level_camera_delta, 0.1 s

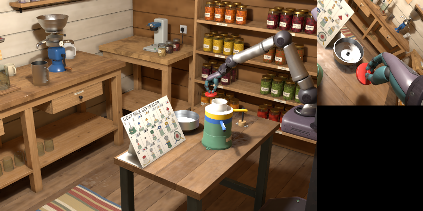R 339 926 2422, 0 100 0, -94 0 34, 7, tips 16 36 124, 23 57 125, 7 59 125, -10 42 56, -22 42 51. Base. Camera 1178, 0 39 92, 100 0 0

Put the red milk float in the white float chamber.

R504454442499488500493t500511496i499495498m500493497r499501499l500500500 B500500500
